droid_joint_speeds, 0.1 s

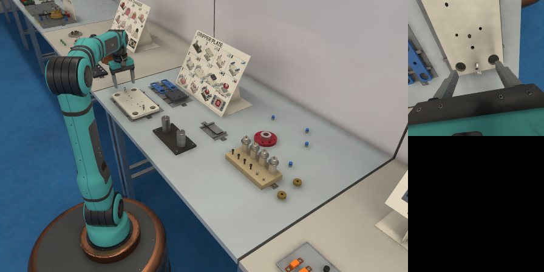R joints -66 -3 107 0 77 -36, 286 509 928, 0 -1 -100, -98 -22 0, 80. Base. Camera 111 -1021 1700, 29 75 -59, 93 -37 -1

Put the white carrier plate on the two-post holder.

[0.00, 0.00, 0.00, 0.00, 0.00, 0.00, 0.27, 0.000, 0.000, 0.00]
